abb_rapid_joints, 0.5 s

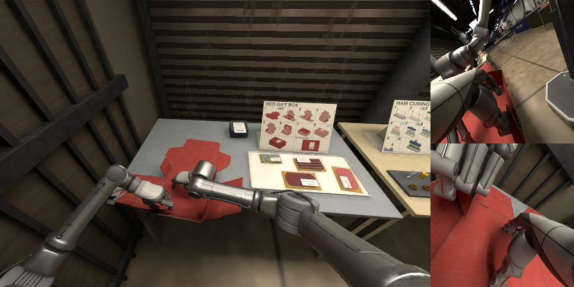R joints 50 7 -72 75 41 -45 10, 575 197 15, 3 3 -100, 37 93 4, 104, tips 8 -13 132, 24 112 135, 6 113 135, -12 113 131. L joints 7 38 -9 110 90 -88 -66, 452 249 68, -2 -25 -97, 8 96 -26, 26, tips 15 -22 122, 17 -81 123, 7 -47 80, -11 -43 72. Torso joints 822. Base. Head 5 41. Camera 134 7 729, 75 6 -66, 8 -100 0
T_ROB_R: MoveAbsJ [49.8,6.5,-72.3,75.3,41.4,-44.6,10.2], vmax, fine, tool0;
T_ROB_R: g_MoveTo 103.7;
T_ROB_R: Set_thumb [8.4,-13.1,131.6];
T_ROB_R: Set_index [24.4,112.4,134.6];
T_ROB_R: Set_middle [6.4,112.8,135.0];
T_ROB_R: Set_ring [-11.6,113.4,131.3];
T_ROB_L: MoveAbsJ [6.6,38.1,-8.5,110.5,89.6,-87.8,-66.4], vmax, fine, tool0;
T_ROB_L: g_MoveTo 25.6;
T_ROB_L: Set_thumb [15.1,-22.3,121.6];
T_ROB_L: Set_index [16.9,-80.9,123.3];
T_ROB_L: Set_middle [6.7,-47.2,80.5];
T_ROB_L: Set_ring [-10.6,-43.4,71.5];
Set_torso [821.9];
Set_base [0.0,0.0,0.0];
Set_head [4.7,41.3];

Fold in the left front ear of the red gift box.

T_ROB_R: MoveAbsJ [49.4,5.7,-72.9,72.7,42.4,-44.1,9.6], vmax, fine, tool0;
T_ROB_R: g_MoveTo 94.4;
T_ROB_R: Set_thumb [9.6,-5.4,133.0];
T_ROB_R: Set_index [24.5,112.5,134.6];
T_ROB_R: Set_middle [5.3,104.0,137.8];
T_ROB_R: Set_ring [-11.1,113.7,130.9];
T_ROB_L: MoveAbsJ [7.9,38.8,-5.5,109.2,92.9,-88.3,-65.3], vmax, fine, tool0;
T_ROB_L: g_MoveTo 27.3;
T_ROB_L: Set_thumb [14.9,-20.3,122.4];
T_ROB_L: Set_index [16.9,-81.0,123.3];
T_ROB_L: Set_ring [-10.6,-43.5,71.6];
Set_torso [820.4];
